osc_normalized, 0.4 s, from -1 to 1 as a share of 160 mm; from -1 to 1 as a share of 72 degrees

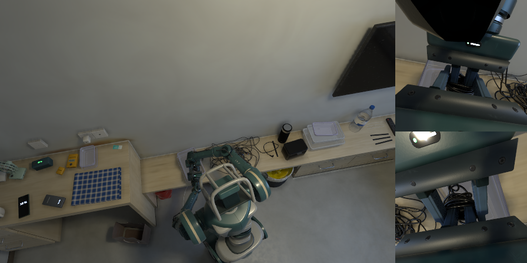R 514 -39 84, -1 -3 -100, 42 91 -3, 14. L 524 -41 119, 91 -41 -11, -41 -91 0, 48. Base. Camera -240 236 1998, 46 -21 -86, -52 -85 -7

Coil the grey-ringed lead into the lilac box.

[0.000, 0.000, 0.000, 0.000, 0.000, 0.000, 0.86, 0.000, 0.000, 0.000, 0.072, -0.032, -0.009, 0.11, 0.000, 0.000, 0.000]
